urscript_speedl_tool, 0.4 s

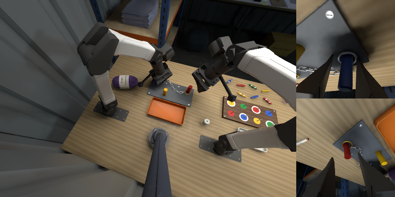R 281 503 318, -20 96 22, -78 -2 -63, 50. L 54 604 427, 29 95 14, -48 2 88, 50. Camera 1426, 0 89 46, 100 0 0

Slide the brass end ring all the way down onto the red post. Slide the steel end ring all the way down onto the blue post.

speedl(in_tool([0.000, 0.000, 0.000, 0.00, 0.00, 0.00]), a=5) # right
rq_move(85) # right
speedl(in_tool([-0.021, 0.003, -0.109, -0.03, -0.05, 0.00]), a=5) # left
rq_move(84) # left
